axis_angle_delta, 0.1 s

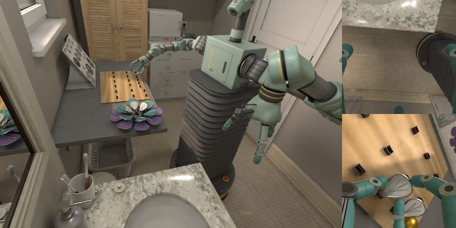R 369 -601 61, 68 -14 -72, 18 -92 35, 41, tips 0 -28 147, 25 15 147, -24 14 147. L 372 476 276, 0 0 -100, 40 -91 0, 142, tips 0 82 147, 71 -41 147, -71 -41 147. Base. Camera 818 707 645, -44 -69 -58, -87 48 9

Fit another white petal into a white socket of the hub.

right position: 0.0 0.0 0.0; gripper: 3.2; thumb: 0.0 0.5 0.0; index: -0.4 -0.3 0.0; middle: 0.4 -0.3 0.0
left position: 0.0 0.0 0.0
base: 0.0 0.0 0.0
